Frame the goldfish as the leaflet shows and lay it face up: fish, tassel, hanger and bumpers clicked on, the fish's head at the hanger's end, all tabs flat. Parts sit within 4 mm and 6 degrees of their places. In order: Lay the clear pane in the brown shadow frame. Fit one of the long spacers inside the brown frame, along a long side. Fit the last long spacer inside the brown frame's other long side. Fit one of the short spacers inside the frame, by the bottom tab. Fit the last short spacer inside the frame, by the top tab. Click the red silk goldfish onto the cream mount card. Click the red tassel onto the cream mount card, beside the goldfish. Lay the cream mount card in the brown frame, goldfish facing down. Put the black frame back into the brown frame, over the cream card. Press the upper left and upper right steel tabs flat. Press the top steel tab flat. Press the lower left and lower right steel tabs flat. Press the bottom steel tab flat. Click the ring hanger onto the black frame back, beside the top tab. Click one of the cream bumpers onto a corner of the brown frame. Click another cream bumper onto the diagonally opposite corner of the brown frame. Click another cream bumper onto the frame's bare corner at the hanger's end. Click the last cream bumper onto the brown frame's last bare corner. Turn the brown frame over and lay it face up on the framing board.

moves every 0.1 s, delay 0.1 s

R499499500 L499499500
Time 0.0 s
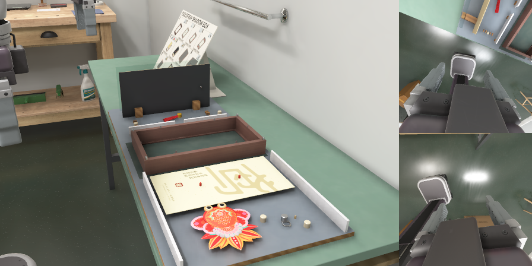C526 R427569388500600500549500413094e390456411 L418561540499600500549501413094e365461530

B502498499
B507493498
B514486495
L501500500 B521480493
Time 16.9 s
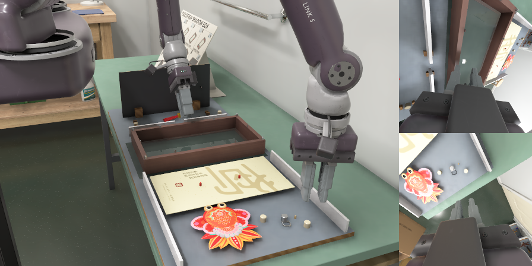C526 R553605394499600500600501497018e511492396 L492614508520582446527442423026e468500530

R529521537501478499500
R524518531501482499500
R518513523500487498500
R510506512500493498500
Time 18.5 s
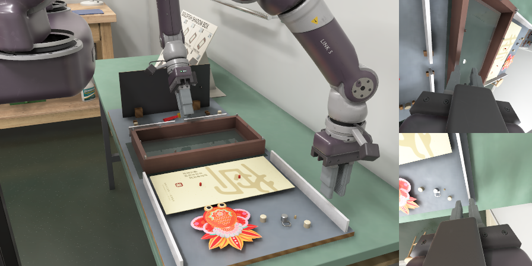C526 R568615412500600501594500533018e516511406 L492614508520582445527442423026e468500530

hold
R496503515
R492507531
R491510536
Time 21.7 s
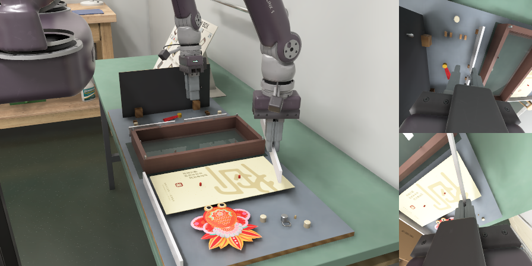C526 R541608447501600500600499495005e505494428 L496612538504599486533485407026e470492530

R457502531500520501500 L503495524512500503500
R457502530500520501500 L501497513507500502500
R457502530501520501500
R458502531501520501500
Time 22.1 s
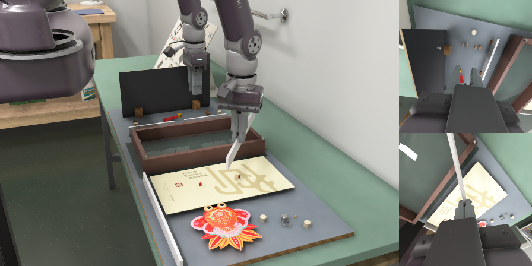C526 R521609463501600500592499462005e494491441 L497610547500600499533499406026e471491529

R458502531501520501500
R457502530501520501500
R457501531501520500500
R458501531500520500500
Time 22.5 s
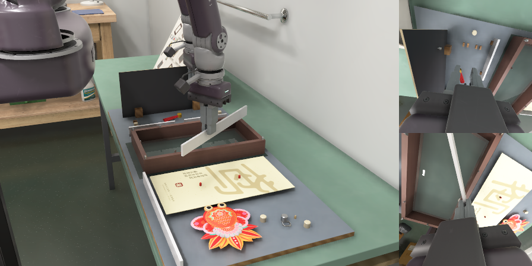C526 R506610475500600500579500439005e486491449 L497610547500600500533500406026e471491529

R459502530500519501500
R465502525501516501500
R474501518501512501500
R486500509501507501500
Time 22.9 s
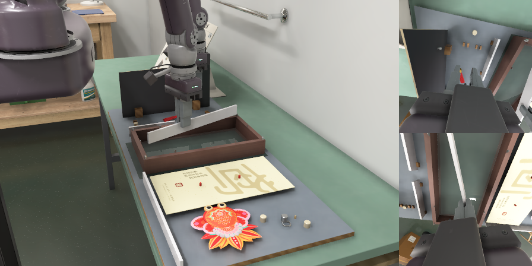C526 R489611488500600499560499420005e473493458 L497610547500600500533500406026e471491529

R494499503
hold
hold
hold
hold
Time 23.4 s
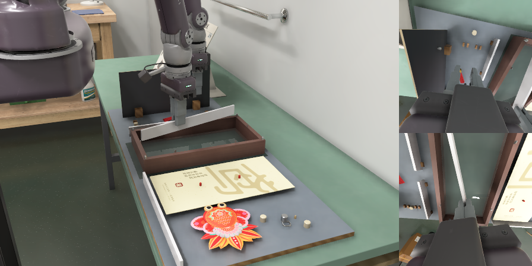C526 R488611489499600500558500419005e472493459 L497610547500600500533500406026e471491529

hold
L499498497
hold
hold
hold
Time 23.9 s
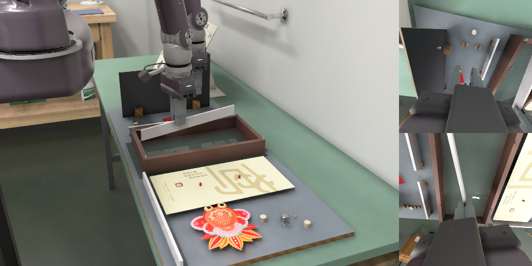C526 R488611489499600500558500419005e472493459 L497610546500600500533500406026e471491529

R499509502
R498518504500501499500
R498522502
R499519502501501499500
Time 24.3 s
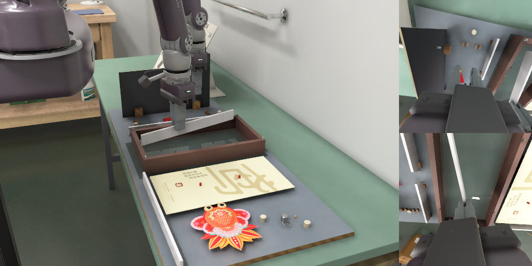C526 R488618490500600499558499418005e472499461 L497610547500600500533500406026e471491529

R496514509501508499500
R492510518501515499500
R490512522501519499500
R490515521501519500500
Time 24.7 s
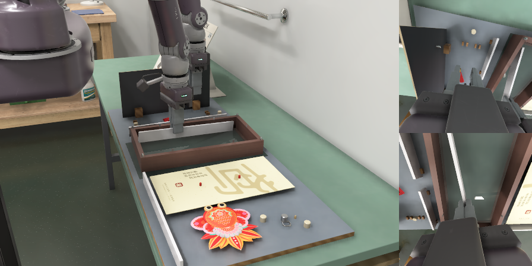C526 R486620495500600499547499412005e471502463 L497610546500600500533500406026e472491529

R493519513501513500500
R496521507502508501506
hold
hold
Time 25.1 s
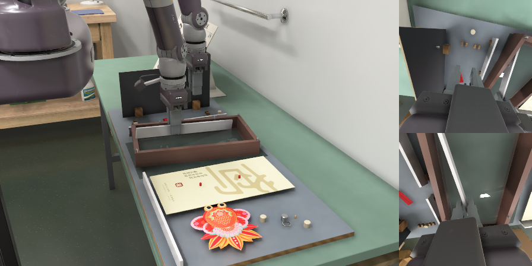C526 R484623499500600499535499406015e469508465 L497610546500600500533500406026e472491529

hold
R497509502
R497496502
R498483503503501500500
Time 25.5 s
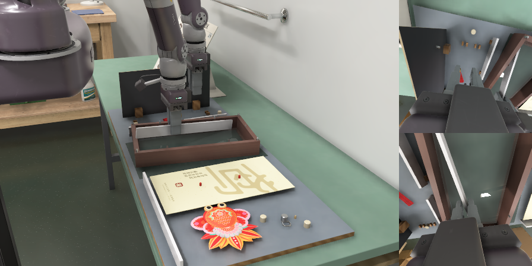C526 R484623499499600499534499406014e469508465 L497610546500600500533500406026e472491529

R502480509511501503500
R507486511518500506540
R512494511521500507540
R514499512521501507529
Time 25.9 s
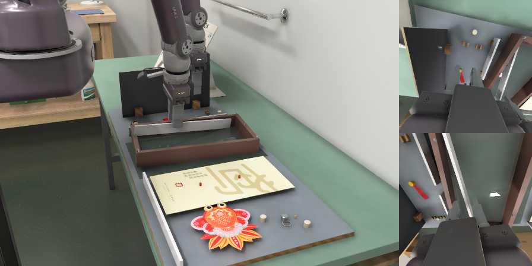C526 R486617504494598516533517407046e471502462 L497610547500600500533500406026e471491529

R509503508514501504500
R503507503
R499517501
R498523501
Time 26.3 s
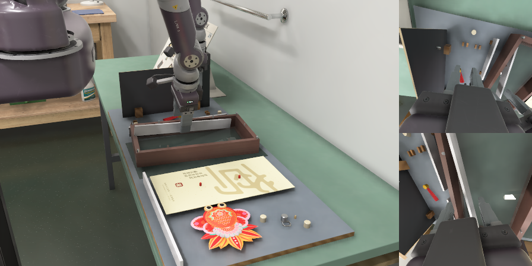C526 R489620507489594532531534411060e475507456 L497610547500600500533500406026e471491529

R498516504
R497508505
R496508508
R495508510
